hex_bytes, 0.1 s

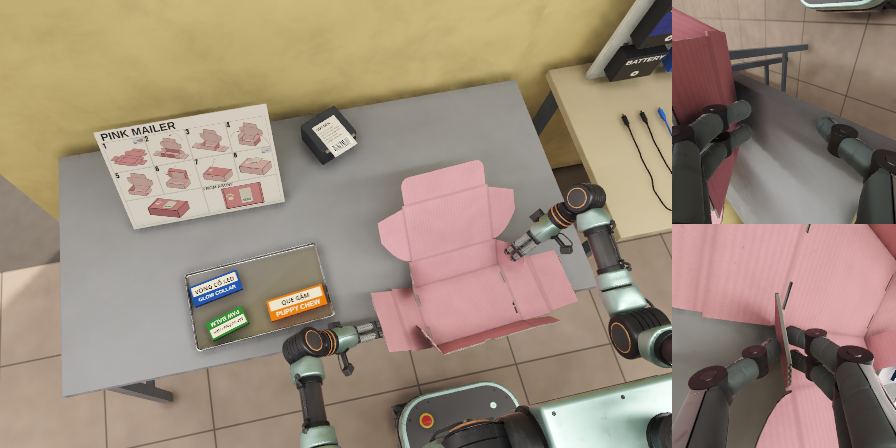R 471 1322 460, -48 83 -28, -64 -54 -54, 2, tips 0 -11 146, 12 8 147, -12 8 147. L 89 1346 252, 65 72 25, -71 69 -14, 55, tips 0 37 145, 12 -36 147, -12 -36 147. Base. Camera 2185, 1 93 38, 100 -1 0

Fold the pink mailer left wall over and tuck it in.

800800800800800800FFF8008607E58007BB7EA8008027EC8008008008008008008EB800800800800800800800800800800800800
